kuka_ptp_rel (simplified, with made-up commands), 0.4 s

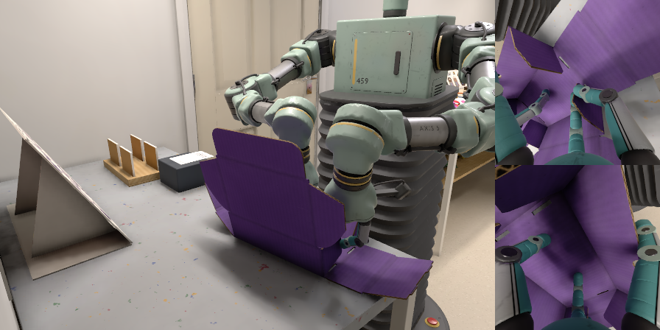R joints 71 9 -81 79 111 -114 -13, 503 8 19, -6 0 -100, -49 87 3, 114, tips 0 -53 146, 81 45 142, -42 26 146. L joints 71 21 -67 60 127 -125 -26, 564 151 50, -25 -17 -95, 25 94 -23, 70, tips 0 1 144, 98 -57 126, -10 -10 148. Torso joints 369. Base. Camera 1122 420 416, -70 -63 -33, -66 75 -3

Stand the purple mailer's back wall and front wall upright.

R: PTP_REL {A1 0.28, A2 -0.76, A3 0.27, A4 -2.70, A5 2.33, A6 -0.85, A7 -1.68}
R: GRIP(109.1)
L: PTP_REL {A1 -0.08, A2 0.13, A3 -0.03, A4 0.30, A5 -0.01, A6 0.08, A7 0.11}
L: GRIP(55.1)
